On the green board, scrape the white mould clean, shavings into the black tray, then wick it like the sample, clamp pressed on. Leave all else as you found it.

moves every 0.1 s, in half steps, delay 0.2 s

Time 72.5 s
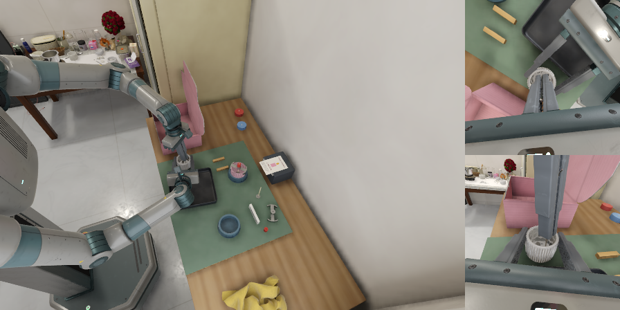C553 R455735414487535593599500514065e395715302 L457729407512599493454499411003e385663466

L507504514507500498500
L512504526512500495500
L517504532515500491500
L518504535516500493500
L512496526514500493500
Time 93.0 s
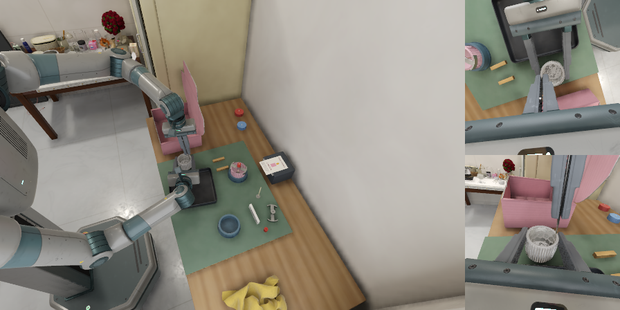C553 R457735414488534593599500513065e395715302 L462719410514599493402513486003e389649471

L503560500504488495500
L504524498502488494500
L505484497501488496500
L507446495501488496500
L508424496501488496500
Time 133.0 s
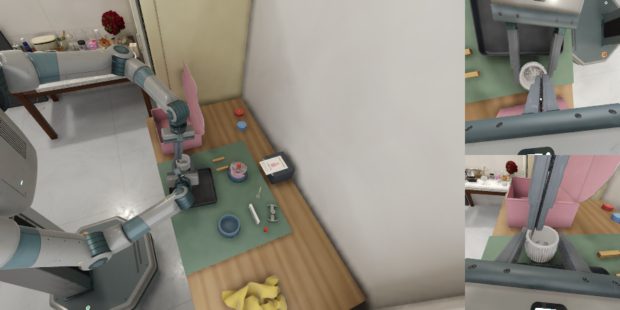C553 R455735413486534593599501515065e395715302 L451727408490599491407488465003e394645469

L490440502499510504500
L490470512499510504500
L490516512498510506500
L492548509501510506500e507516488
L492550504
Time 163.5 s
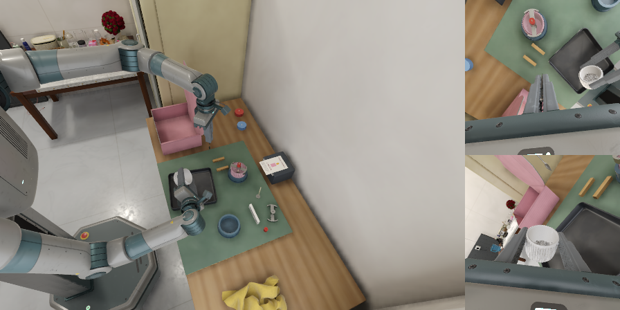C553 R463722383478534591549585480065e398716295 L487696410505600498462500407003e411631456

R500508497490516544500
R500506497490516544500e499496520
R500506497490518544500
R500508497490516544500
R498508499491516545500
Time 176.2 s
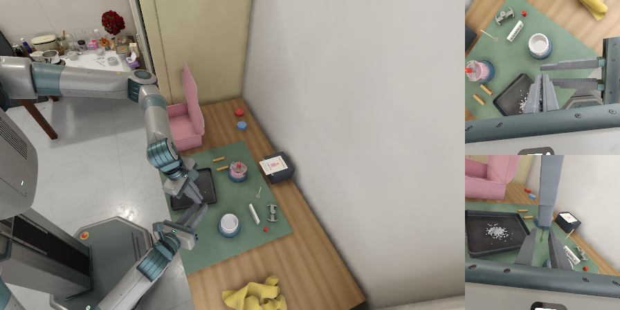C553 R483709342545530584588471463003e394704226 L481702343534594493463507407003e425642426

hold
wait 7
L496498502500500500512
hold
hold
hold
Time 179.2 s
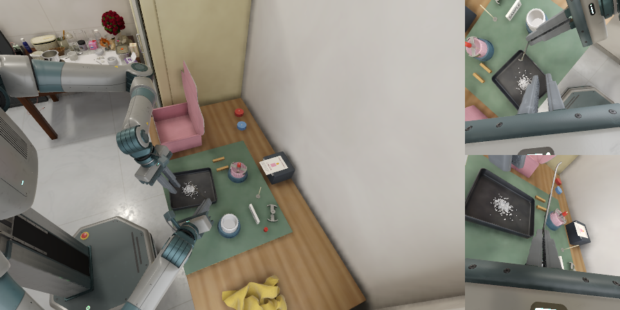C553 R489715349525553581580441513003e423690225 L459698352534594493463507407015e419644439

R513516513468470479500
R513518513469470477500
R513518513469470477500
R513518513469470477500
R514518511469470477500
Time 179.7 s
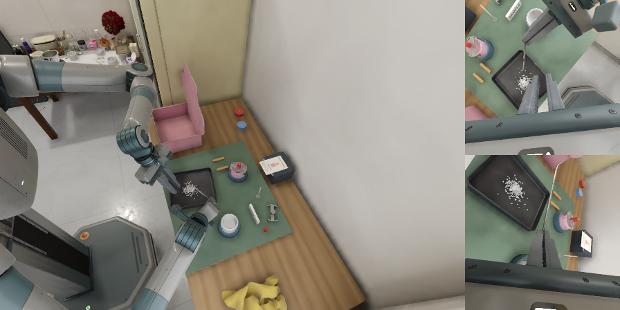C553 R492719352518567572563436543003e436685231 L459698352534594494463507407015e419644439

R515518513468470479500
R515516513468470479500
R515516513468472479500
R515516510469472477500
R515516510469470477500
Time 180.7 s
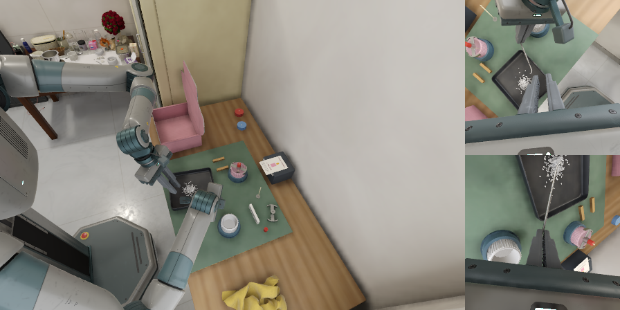C553 R500727356518588544514454587003e454676249 L459698352534594493463507407015e419644439

R518516510469472477500
R518516510469470477500
R516516508469470477500
R515518507469470477500
R513520506469470477500
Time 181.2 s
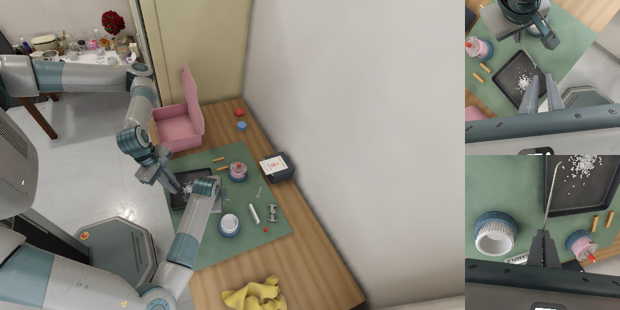C553 R504731358525593528488474596003e460672259 L459698352534594493463507407015e419644439

R513522506469472477500
R513526506473474480500
R516532508477480484500
R518538507
R515538507
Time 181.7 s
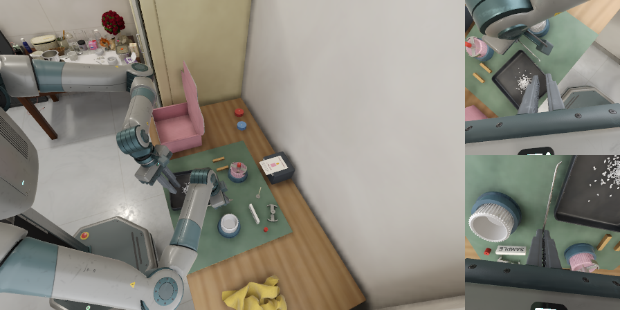C553 R508737359535593515466498594003e463670268 L459698352534594493463507407015e419644439

R512532505
R506522502
hold
hold
hold
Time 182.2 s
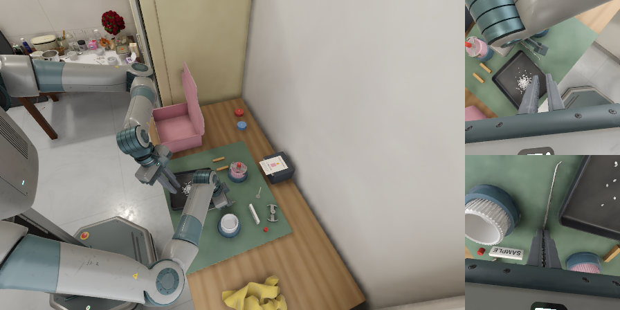C553 R511744360536592513464501593003e462671271 L459698352534594493463507407015e419644439

hold
R497498500500500500521
hold
hold
hold
hold
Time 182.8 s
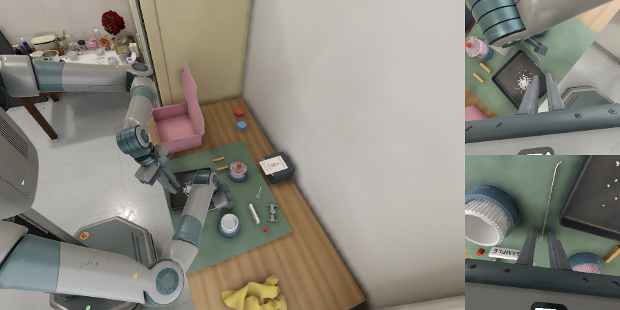C553 R511744360536592513464501593024e462671271 L459698352534594493463507407015e419644439

hold
R493484499
R485464496e502496494
R496438499501498498500
R519418505501494496500
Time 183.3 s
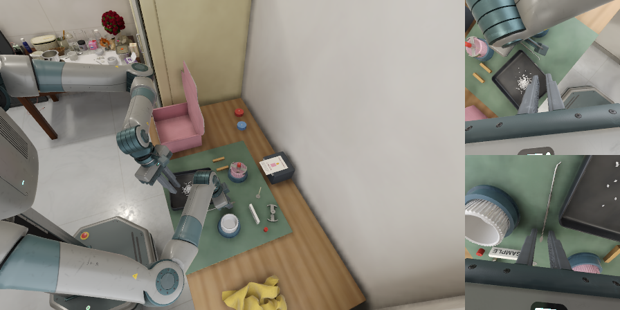C553 R510743360536592513464501593024e462671270 L459698352534594493463507407015e419644439

R554410516504490493503
R583416525505488491500
R601430532506488489503
R608440535506488489500
R603454533506488489500e518468544
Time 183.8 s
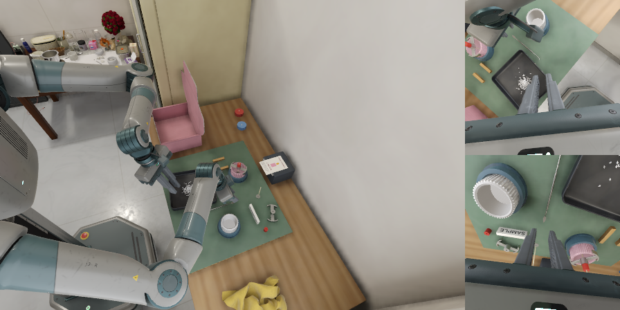C553 R519727363539591517459500591030e467662271 L459698352534594493463507407015e419644439

R588468529505490491500e511478543
R562484520504492493500
R532492511
R512496505
hold
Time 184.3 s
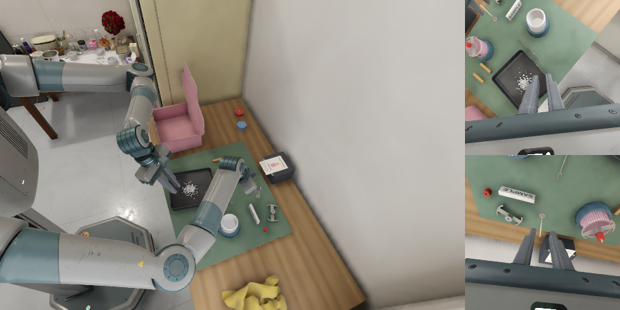C553 R538720369542588523452500588030e470657278 L459698352534594493463507407015e419644439

hold
hold
R506514502
R516532506500500500492
R522546508
R521548509500500500496
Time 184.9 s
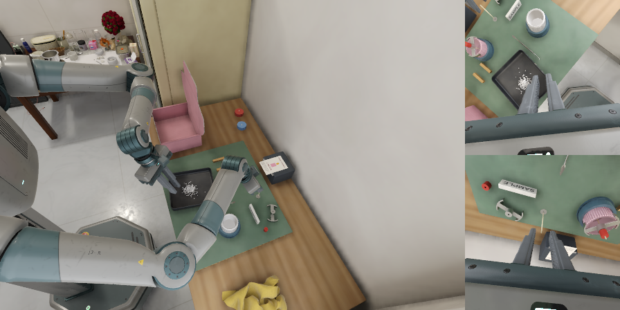C553 R540721369543587523452500588030e470658279 L459698352534594493463507407015e419644439

R515542510
R511532506
R505518504
R502506501
hold
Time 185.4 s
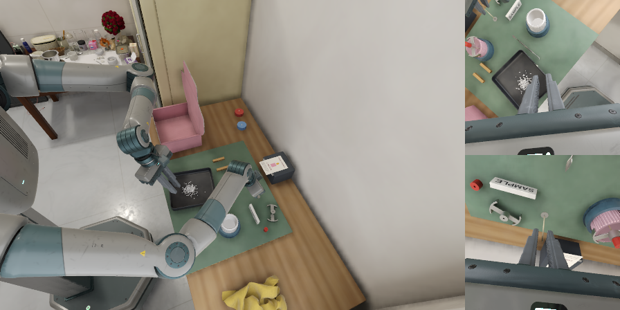C553 R544730371542587524452500588018e468660285 L459698352534594493463507407015e419644439

hold
R497496500498500499482
hold
hold
hold
hold
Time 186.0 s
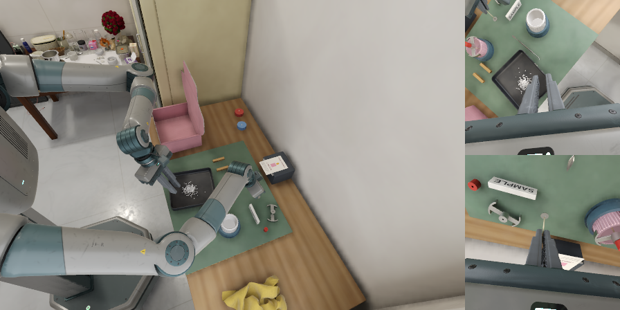C553 R545731371543587523452500588001e468660285 L459698352534594493463507407015e419644439

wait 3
R494474498
R488450490500502500500
R469430469500504500500
R446428443500506500500e504492417
R427432422500508500500
R416442410502508501500
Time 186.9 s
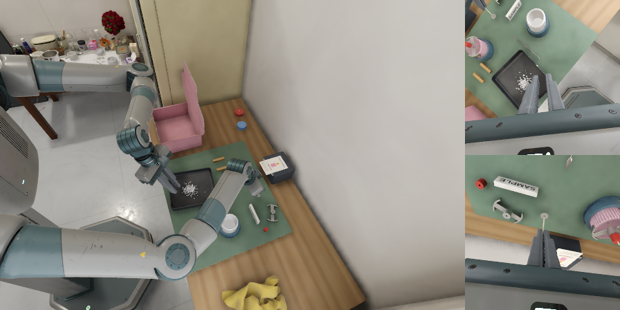C553 R541721367544587522454501589001e470657277 L459698352534594493463507407015e419644439

R410450405502508501500
R408458404500508500500
R407472405499510502500
R410488408499510502500
R423504421
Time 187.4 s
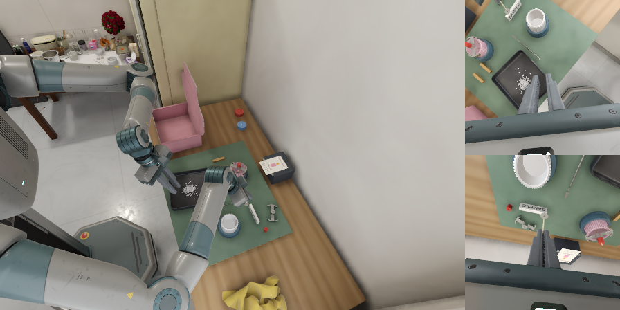C553 R525712349545587521459500591001e467657252 L459698352534594493463507407015e419644439

R439514436499506502500
R461512463
hold
L497498503
hold
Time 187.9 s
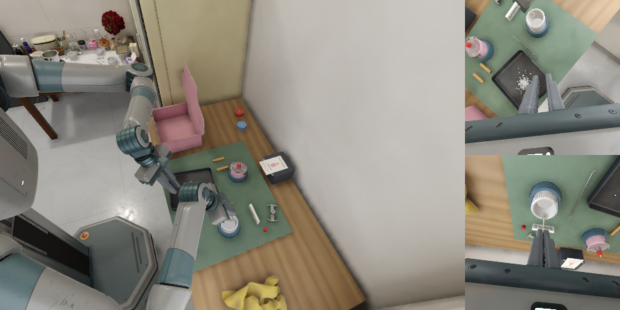C553 R512713335546587518463500593001e462657240 L459698352534594493463507407015e419644439

hold
hold
R498516499
R498534499e489522504
R497548500
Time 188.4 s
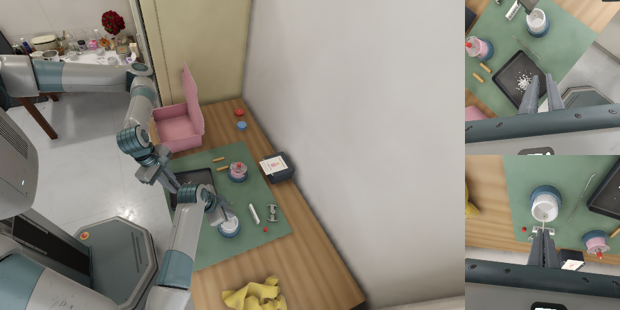C553 R511714335546587518463500593001e462657240 L459698352534594493463507407015e419644439

R499552502
R499548502
R497544500
R496532502
R496524502
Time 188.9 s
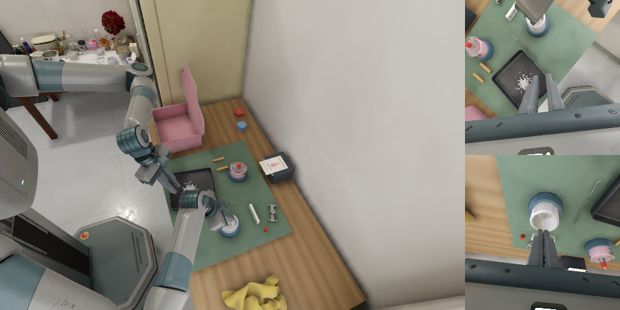C553 R512724335546587518463500593001e459662241 L459698352534594493463507407015e419644439

hold
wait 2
R497498500
hold
hold
R497498500500500500519
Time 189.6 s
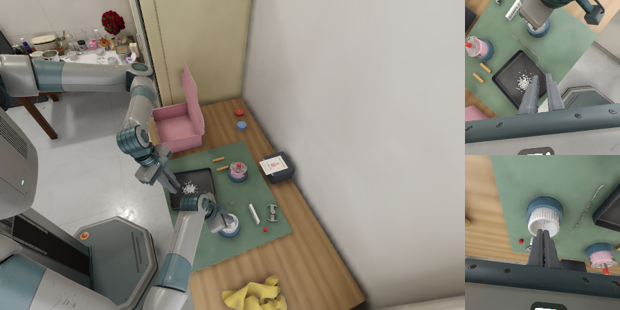C553 R511728335546587518463500593001e458664241 L459698352534594493463507407015e419644439

hold
hold
hold
hold
hold
hold
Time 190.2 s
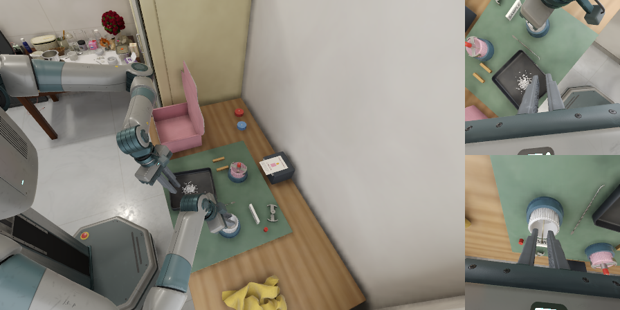C553 R511728335545587518463500593020e458664241 L459698352534594493463507407015e419644439

hold
R499484502
R499464502
R505440504
R519424508
R543432517500500500505
R574460527
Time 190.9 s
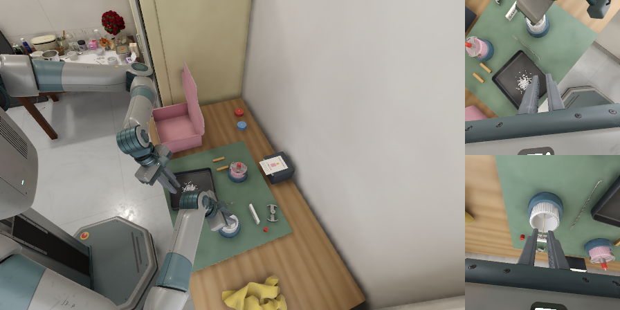C553 R513720335546587518463500593020e461660241 L459698352534594493463507407015e419644439

R596492535500500500507
R607516537
R609528538501502498507
R610534536e520510586
R606540535
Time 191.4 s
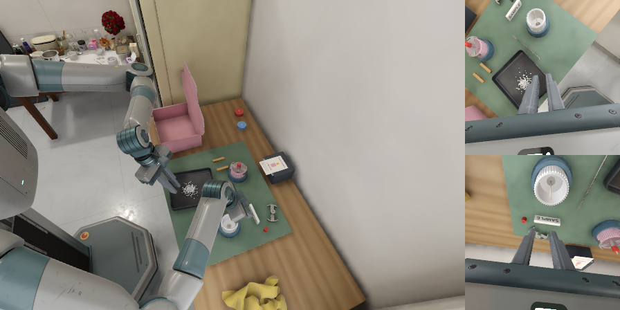C553 R532718342545588518463500593039e466657252 L459698352534594493463507407015e419644439

R597546533500502497500
R585546529
R566544524
R547532515
hold
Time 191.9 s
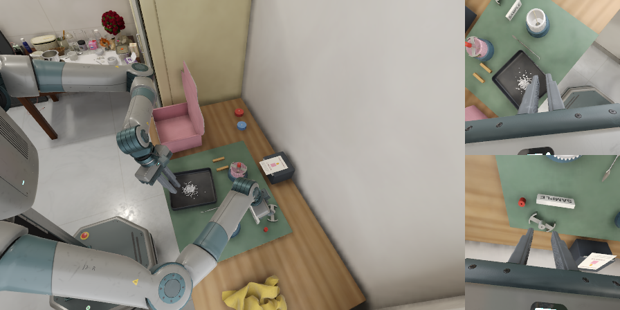C553 R554729349545587518464500593039e469658270 L459698352534594493463507407015e419644439

hold
hold
hold
hold
R502514501
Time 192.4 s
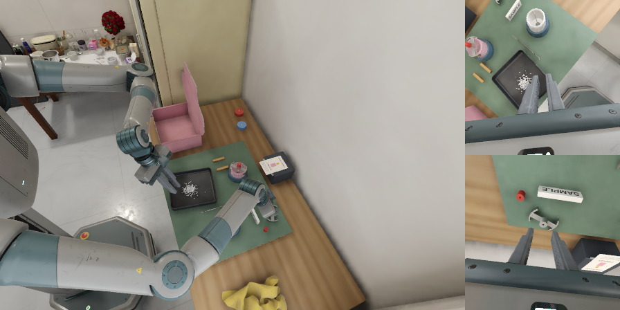C553 R556730349546587518465500593039e469659274 L459698352534594493463507407015e419644439

R505530504500500500497
R507542504
R507542504500500500496
R506534505
R503526503
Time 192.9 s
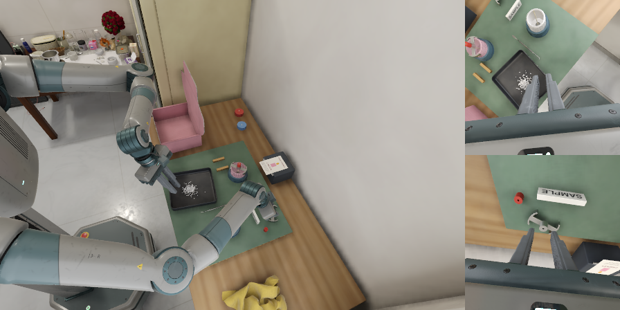C553 R557736350546587518464500593034e469661277 L459698352534594493463507407015e419644439

hold
R497506500
hold
hold
R497496500500500497466
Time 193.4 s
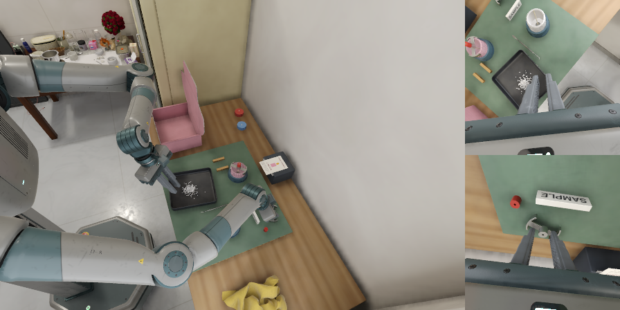C553 R558740350546587518464500593034e468662280 L459698352534594493463507407015e419644439

hold
hold
hold
hold
hold
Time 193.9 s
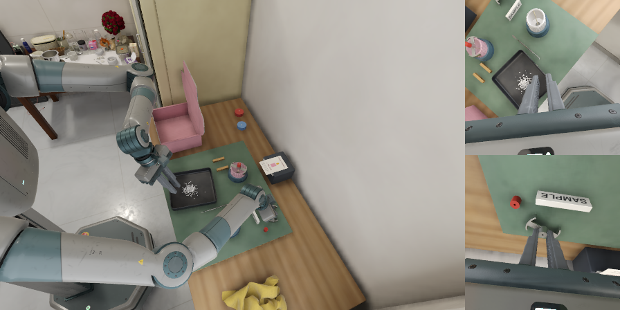C553 R558740350547587518464500593018e468662279 L459698352534594493463507407015e419644439

hold
hold
hold
hold
hold
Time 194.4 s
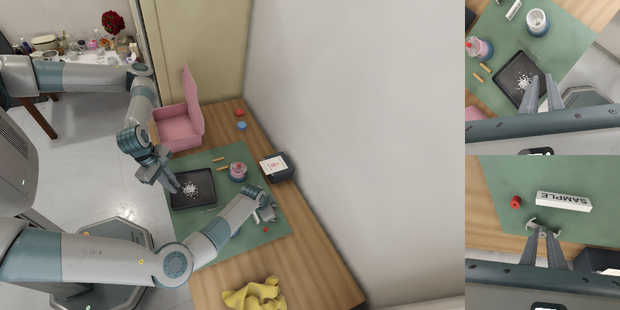C553 R558740350547587518464500593018e468662279 L459698352534594493463507407015e419644439

hold
R494474501
R490452500
R469432490
R443424481e502488434
R421422473e495494418
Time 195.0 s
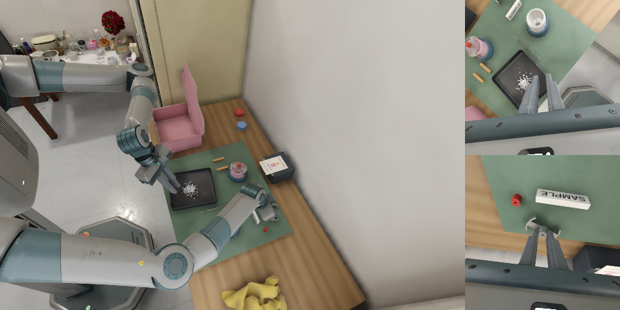C553 R558736350547587518465500594018e469660275 L459698352534594493463507407015e419644439

R408424470
R399430468
R396434469
R393438466
R393444466500498503500
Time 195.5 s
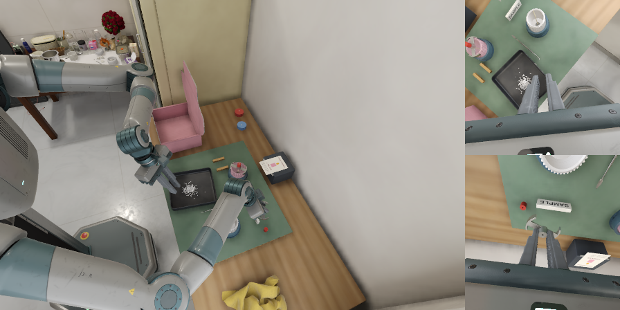C553 R541720344548586518465500594018e467658256 L459698352534594493463507407015e419644439

R393462466
R396482466
R408500470
R427510479
R453510487
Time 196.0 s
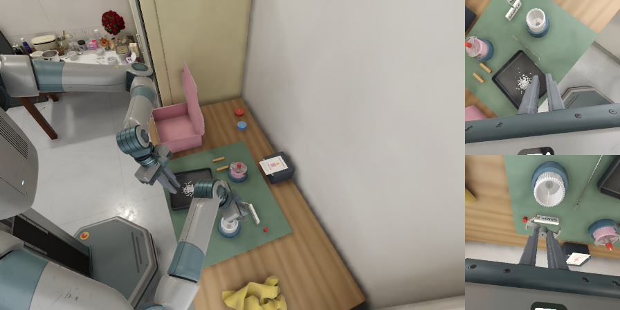C553 R519712337547586518464500593018e463657242 L459698352534594493463507407015e419644439

hold
R491500498
hold
hold
hold
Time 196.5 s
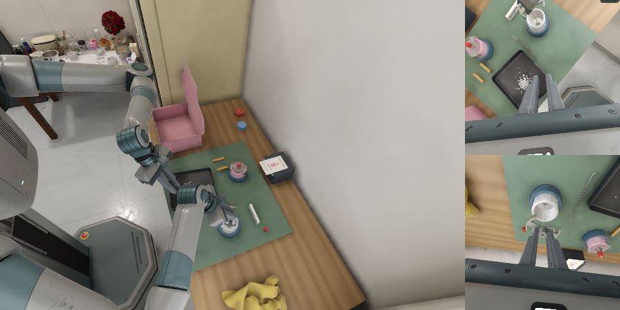C553 R512713335546587518464500593018e462658240 L459698352534594493463507407015e419644439

hold
hold
R496500502
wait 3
R497506500
R496518499500498497500
R494526501
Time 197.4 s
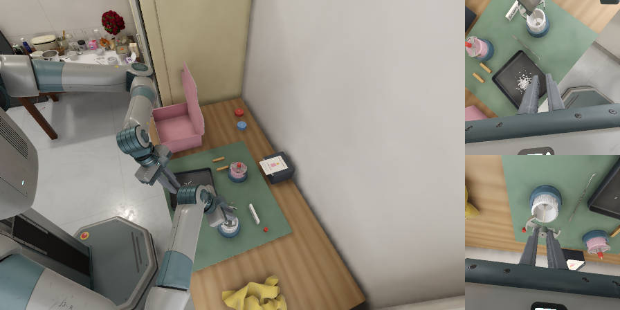C553 R511714335546587518464500593018e461658240 L459698352534594493463507407015e419644439

R494528501
R497528500
R497530500
R497530503
R497528503
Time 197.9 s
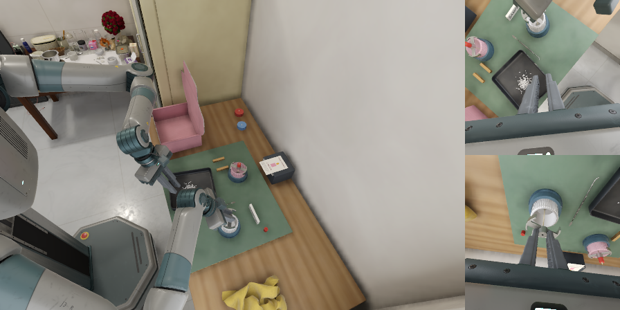C553 R511720335547586518463500593018e460661240 L459698352534594493463507407015e419644439

R499524502
R499520502
R497518500
R496516502
hold
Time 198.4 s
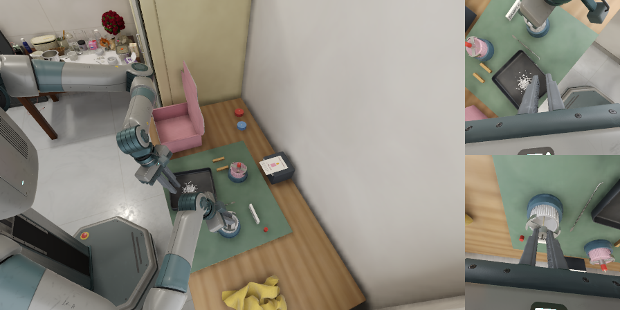C553 R511726335547586519463500593018e459663240 L459698352534594493463507407015e419644439

hold
hold
R497500500500500500516
hold
hold
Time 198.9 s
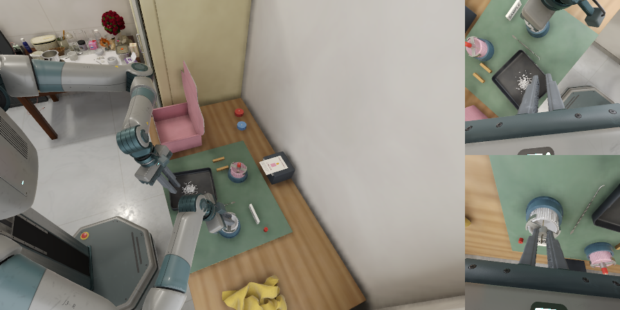C553 R511728335547586518463500593018e459664240 L459698352534594493463507407015e419644439

hold
R499496502
hold
R499492502
R497472500
R500448500500502500500e510486503
R517428498500508500500e518478512
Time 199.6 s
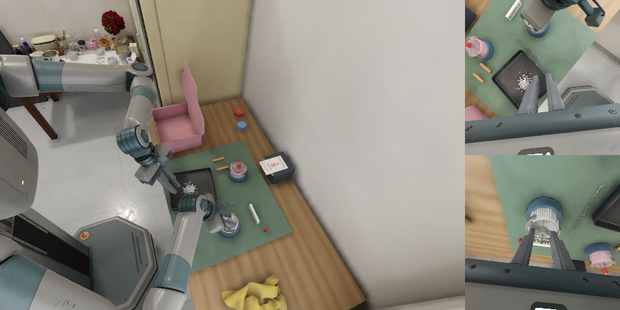C553 R511727335547586519463500593034e459663240 L459698352534594493463507407015e419644439

R538424498499518502500
R568454496499530502500
R588494495500540503503
R599530493500546503500
R603548492499546502500
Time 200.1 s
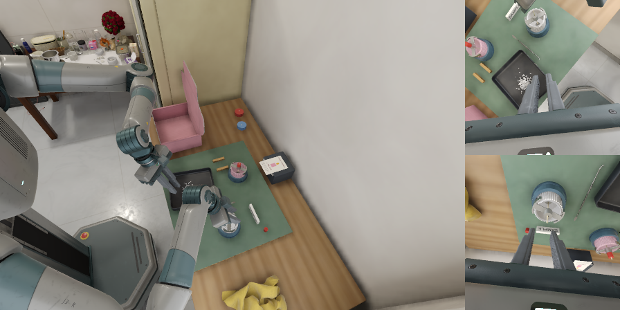C553 R519716334548587513474500597034e463660246 L459698352534594493463507407015e419644439

R600560492499548502500
R594564492500546500500
R578562494500542500500
R560552493498534499500
R537532497
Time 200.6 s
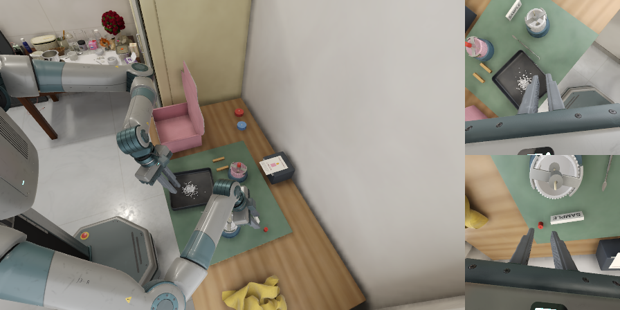C553 R542729332547588495511500599037e466663263 L459698352534594493463507407015e419644439

R517514498500510497500
hold
R498498499
hold
hold
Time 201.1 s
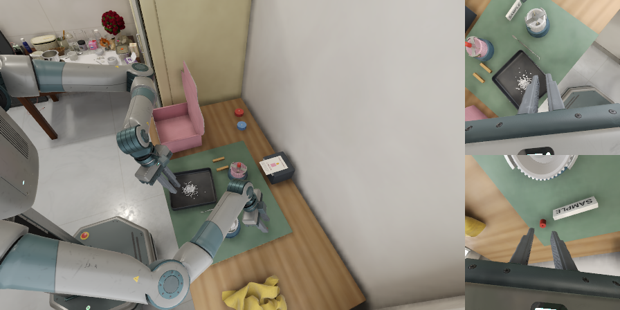C553 R547733332547588490520500598037e466664270 L459698352534594493463507407015e419644439

R501514498
R504530498500500500496
R507540498
R507542498e490520525
R506536499500500500497
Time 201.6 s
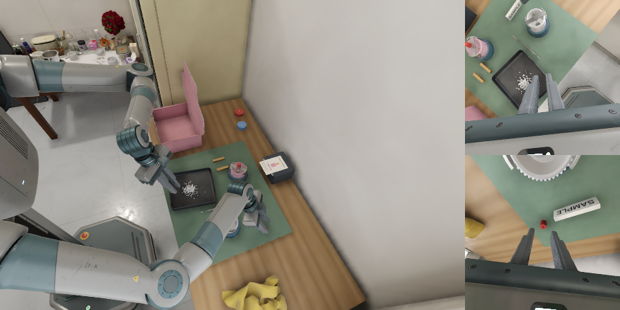C553 R548736332547588490520500598033e466665271 L459698352534594493463507407015e419644439

R503526500
R501512498
hold
R497500500
hold
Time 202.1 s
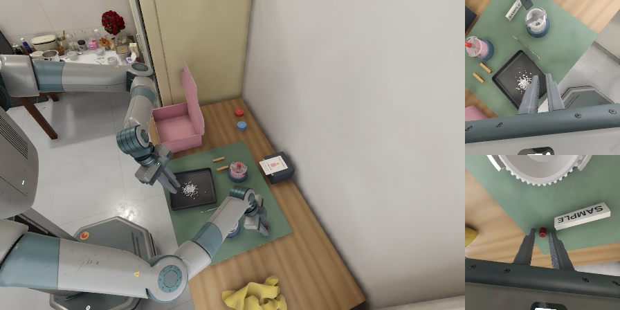C553 R549743331546588490520500598030e464667273 L459698352534594493463507407015e419644439

R497498500500500500470
hold
R497496500
hold
hold
